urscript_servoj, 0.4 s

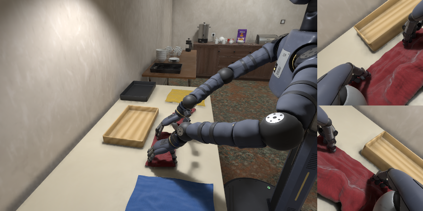R joints 58 -10 -85 50 30 -51 62, 586 176 817, -4 12 -99, 96 27 -1, 96, tips 15 -10 124, 21 103 125, 4 104 125, -13 104 122, -28 101 104. L joints 51 61 -80 88 48 -33 48, 564 339 817, -1 -13 -99, -100 1 1, 94, tips 15 8 124, 21 -100 126, 4 -102 125, -13 -101 121, -28 -101 104. Torso joints 753. Base. Camera 375 970 1409, 29 -85 -44, -95 -32 -1
servoj([1.0069, -0.1775, -1.4800, 0.8721, 0.5290, -0.8818, 1.0744]) # right
rq_move(0) # right
set_thumb([0.015, -0.010, 0.124]) # right
set_index([0.021, 0.103, 0.125]) # right
set_middle([0.004, 0.104, 0.125]) # right
set_ring([-0.013, 0.104, 0.122]) # right
set_little([-0.028, 0.101, 0.104]) # right
servoj([0.8890, 1.0560, -1.3933, 1.5391, 0.8452, -0.5689, 0.8331]) # left
rq_move(6) # left
set_thumb([0.015, 0.008, 0.124]) # left
set_index([0.021, -0.100, 0.126]) # left
set_middle([0.004, -0.102, 0.125]) # left
set_ring([-0.013, -0.101, 0.121]) # left
set_little([-0.028, -0.101, 0.104]) # left
set_torso([0.753])
set_base([0.000, 0.000, 0.0000])

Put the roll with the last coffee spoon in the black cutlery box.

servoj([1.0254, -0.1610, -1.5041, 0.9107, 0.5531, -0.9005, 1.0961]) # right
rq_move(41) # right
set_thumb([0.015, -0.001, 0.125]) # right
set_index([0.021, 0.092, 0.126]) # right
set_middle([0.004, 0.096, 0.125]) # right
set_ring([-0.013, 0.097, 0.122]) # right
set_little([-0.028, 0.092, 0.108]) # right
servoj([0.9265, 1.0725, -1.4360, 1.5636, 0.8517, -0.5720, 0.8543]) # left
rq_move(45) # left
set_thumb([0.015, -0.001, 0.124]) # left
set_index([0.021, -0.099, 0.125]) # left
set_middle([0.004, -0.094, 0.125]) # left
set_ring([-0.013, -0.092, 0.121]) # left
set_little([-0.028, -0.095, 0.107]) # left
set_torso([0.752])
set_base([0.000, 0.000, 0.0001])
